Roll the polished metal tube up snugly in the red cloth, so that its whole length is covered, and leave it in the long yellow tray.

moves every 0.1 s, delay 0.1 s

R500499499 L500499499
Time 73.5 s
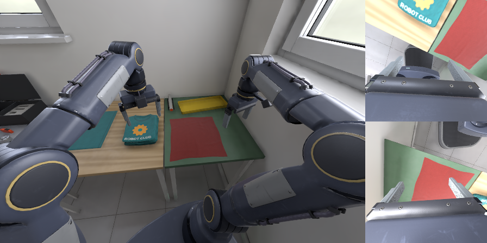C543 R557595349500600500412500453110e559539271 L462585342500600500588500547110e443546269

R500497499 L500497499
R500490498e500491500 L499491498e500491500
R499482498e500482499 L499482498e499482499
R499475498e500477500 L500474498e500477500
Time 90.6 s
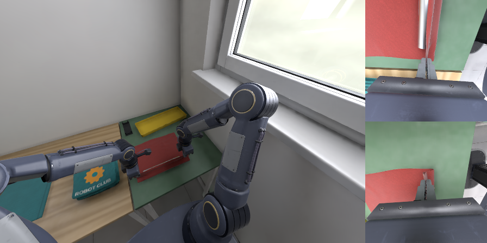C543 R502664351500600500542500409002e546548318 L440664322500600499542499409002e402561269

R489505523 L489505523
R490507521 L490507521
R494513513 L494513513
R498518505 L497519505
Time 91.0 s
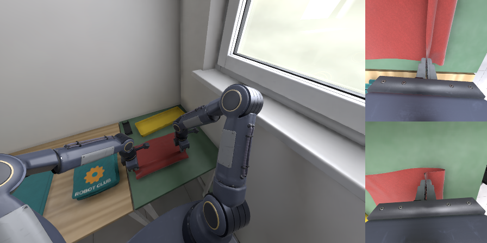C543 R498667360500600500542500409002e542552325 L436667331500600499542499409002e401566274

R501516499 L500517498e497509507
R502511495 L502510495e497505503
R503506491 L504506492e499501501
R504504490500500500510 L504505490500499500510e500499500
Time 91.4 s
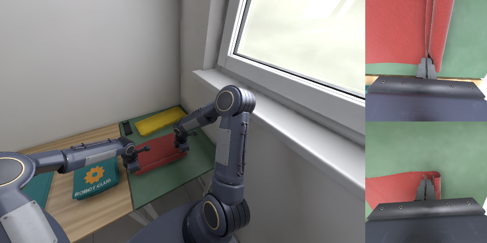C543 R498673360500600500542500409002e540555329 L436673331500600500542500409002e400569277

R504504494500500500507 L502504493500499500507e500501500
R501502499500500500514 L500503499500500500514
R499500502 L498501502
R498497503 L498498503
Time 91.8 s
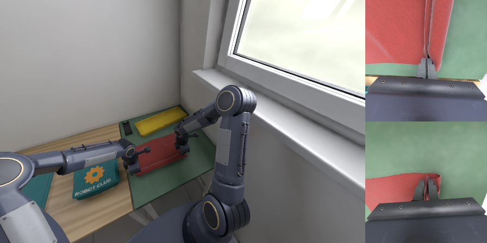C543 R499674358500600500542501409010e540555328 L437674330500600501542500409002e400569277

R498485502 L498486502
R498474499501500500508 L501474500501500501514
R494472491505500502500 L511473498505500503500
R488480483510500504510 L521480498510500505511
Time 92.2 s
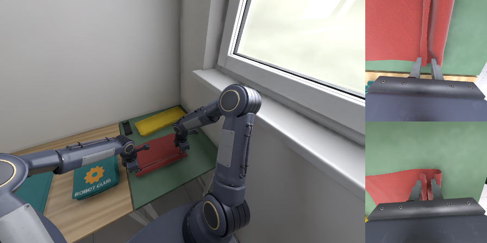C543 R498669359500600501542501409023e541553325 L436669330500600501542501409023e401567275

R482490476514500506500 L530490499514500506500
R479498473516500507511 L534498498516500507510
R479501473516500507500 L534501497516500507500
R481501475514500507500 L530501498514500507500
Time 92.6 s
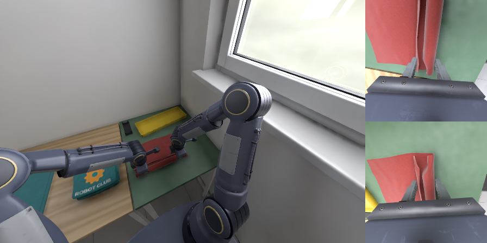C543 R490664349491597522541523412044e540546315 L449664330490597521541523412044e411558274

R485500479511500506500 L524500498511500505500
R491500487506500504500e483494489 L514500498507500503500
Re492498495
L500500500
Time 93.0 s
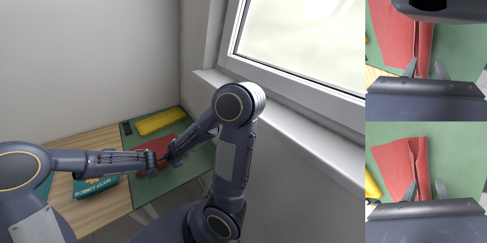C543 R485664343484593534539537416044e531542308 L457664330484593534539538416044e423554276

hold
hold
R497508506
R495517512
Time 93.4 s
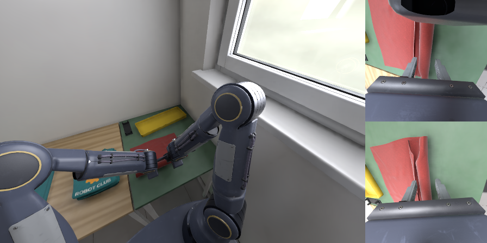C543 R485664343484593534539537416044e531542308 L457664330484593534539538416044e423554276

R495519511
R497515506500500500482
R499508502
hold
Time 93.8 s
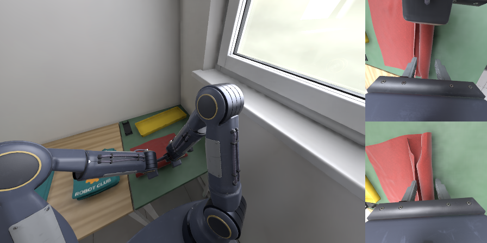C543 R483672347484593534539537416044e522545313 L457664330484593534539538416044e424554275

hold
hold
hold
R500499499500500500492
R501499500497500498500 L499499501
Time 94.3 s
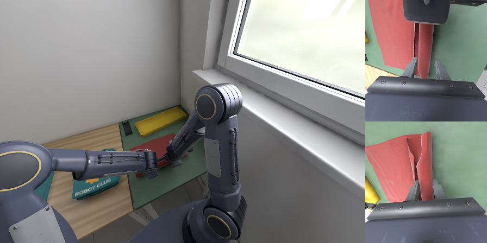C543 R483672347484593534539537416032e522546314 L457664330484593534539538416044e424554275

R500499501494500496500 L499499503
R499499501492500496500 L498499504
R499499500491500496500 L498499504
R500499500490500496500 L498499504
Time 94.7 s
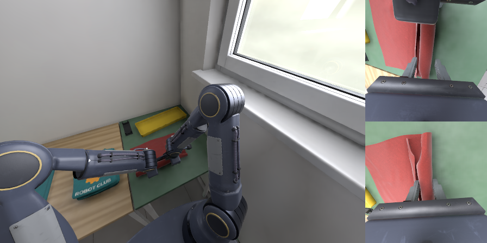C543 R483672348489596525540527413032e524547316 L456664331484593534539538416044e423554276

R500500500489500495500 L498500504
R499500501484500492500 L497502506
R498499502477500489500 L496504507
R498498502472500488500 L496508508e495509509
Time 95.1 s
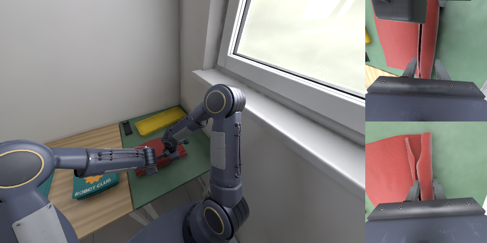C543 R483672349499600505542505409032e530552324 L455665334484593534539538416044e423555277

R498498501471500488500 L496511508e496510510
R498499501471500487500 L497513506
R499499501473500488510 L497512505500500500482
R500499501482500492506 L499508502
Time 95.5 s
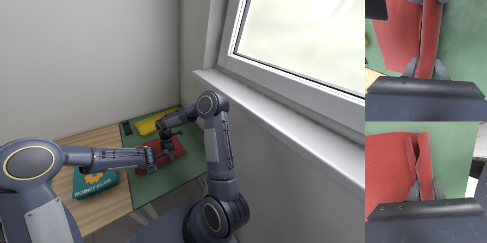C543 R482671349514594469539466415032e526566338 L454669337484593534539538416044e422559280

L500503500
R501500498
hold
hold
